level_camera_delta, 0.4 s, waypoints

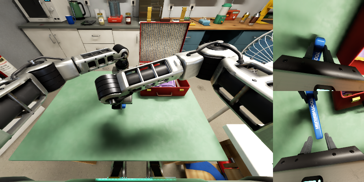R -72 364 253, 0 90 43, 100 0 0, 42. L -74 409 414, 0 100 0, 100 0 1, 29. Base. Head 0 49. Camera 462, 0 75 66, 100 0 0

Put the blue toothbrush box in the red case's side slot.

R501543519499499500500 L500500500500500500492 B500500500
